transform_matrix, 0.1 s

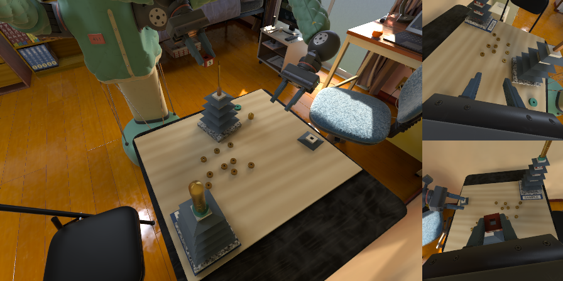R 606 386 1053, 64 38 -67, 51 -86 0, 32. L 681 620 901, 35 -66 -67, -88 -48 1, 48. Camera 1132 310 1319, -63 9 -77, 19 98 -4
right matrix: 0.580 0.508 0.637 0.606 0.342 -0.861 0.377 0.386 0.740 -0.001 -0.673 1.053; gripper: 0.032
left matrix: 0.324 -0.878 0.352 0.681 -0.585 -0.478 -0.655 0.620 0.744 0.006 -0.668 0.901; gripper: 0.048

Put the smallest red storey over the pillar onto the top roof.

right matrix: 0.578 0.512 0.636 0.600 0.343 -0.859 0.381 0.407 0.741 -0.002 -0.672 1.060; gripper: 0.027
left matrix: 0.324 -0.877 0.355 0.701 -0.585 -0.481 -0.653 0.653 0.744 0.004 -0.668 0.882
